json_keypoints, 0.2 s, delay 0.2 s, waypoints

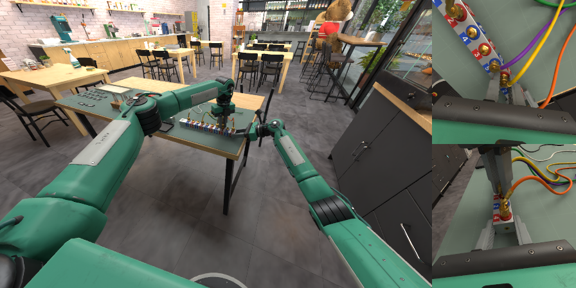R 767 90 20, 12 92 -38, 99 -13 0, 35. L 782 161 49, -1 0 -100, 65 -76 -1, 16. Camera 139 23 468, 74 20 -64, 26 -97 0
{"right": {"points": [753.3, -19.8, 65.9, 740.0, 93.8, 20.4, 794.3, 86.8, 20.2]}, "left": {"points": [782.8, 160.6, 168.8, 793.7, 147.5, 48.6, 770.6, 174.6, 48.9]}}

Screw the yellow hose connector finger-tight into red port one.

{"right": {"points": [754.1, -20.0, 65.8, 745.3, 92.8, 20.0, 789.4, 87.5, 20.0]}, "left": {"points": [783.0, 159.9, 168.9, 783.8, 146.5, 48.8, 781.2, 174.7, 49.0]}}
